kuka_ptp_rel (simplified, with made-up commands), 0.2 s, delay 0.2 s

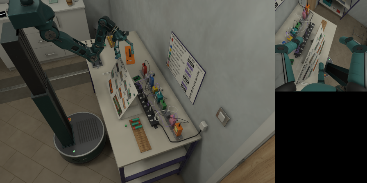R joints -6 34 126 -40 -107 141, 493 -128 427, 0 -69 -72, -100 3 -4, 113, tips 0 -65 153, 56 33 153, -56 33 153. Torso joints 825. Base. Camera 221 -1145 1298, 22 60 -77, 94 -34 1

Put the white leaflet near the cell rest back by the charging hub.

END
